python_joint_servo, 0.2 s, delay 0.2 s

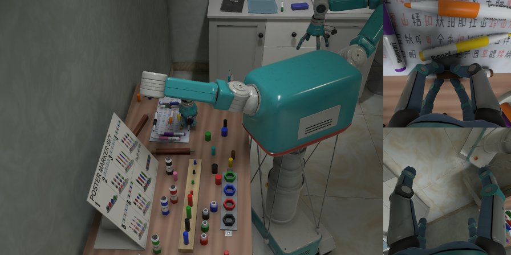R joints 137 91 -121 129 116 -77 -19, 341 -320 225, 0 0 -100, 31 95 0, 126, tips 0 -73 123, 72 0 123, 0 72 123, -72 0 123. L joints 99 92 -124 135 -104 50 79, 318 365 20, 6 -4 -100, 96 29 5, 20, tips 0 16 122, 16 0 122, 0 -17 122, -17 0 122. Torso joints 350. Base. Camera -950 879 1259, 68 -28 -68, -41 -91 -4
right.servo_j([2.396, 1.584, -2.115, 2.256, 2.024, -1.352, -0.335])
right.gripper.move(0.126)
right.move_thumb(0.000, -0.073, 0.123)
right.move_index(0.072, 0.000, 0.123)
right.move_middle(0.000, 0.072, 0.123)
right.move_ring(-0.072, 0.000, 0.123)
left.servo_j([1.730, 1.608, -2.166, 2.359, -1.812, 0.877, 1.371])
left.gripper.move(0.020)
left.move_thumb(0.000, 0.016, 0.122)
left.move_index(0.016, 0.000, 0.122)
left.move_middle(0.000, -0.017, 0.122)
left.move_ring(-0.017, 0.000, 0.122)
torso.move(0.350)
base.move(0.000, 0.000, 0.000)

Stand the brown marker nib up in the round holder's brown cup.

left.servo_j([1.827, 1.609, -2.085, 2.296, -1.480, 0.996, 1.282])
left.gripper.move(0.005)
left.move_thumb(0.000, 0.007, 0.118)
left.move_index(0.003, 0.000, 0.115)
left.move_middle(0.000, -0.002, 0.115)
left.move_ring(-0.003, 0.000, 0.115)
